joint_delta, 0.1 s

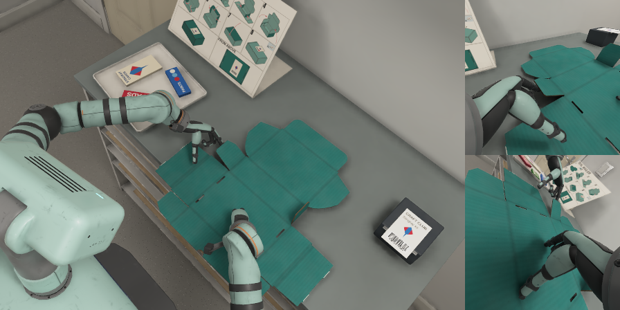R joints 26 19 -36 110 47 -87 33, 434 -25 11, 5 1 -100, 73 68 4, 62, tips 12 -12 102, 13 89 104, 5 37 62. L joints 36 52 -36 91 93 -53 46, 527 185 42, -20 -62 -76, -98 13 15, 61, tips 13 11 103, 12 -90 104, 6 -37 63. Torso joints 250. Base. Camera 77 -314 1110, 39 36 -85, 72 -69 4

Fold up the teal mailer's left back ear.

R510498506483532484505485t501503501i500499500m500500500 L550507469543444454585499t500500500i500501500m499500500 B500500500
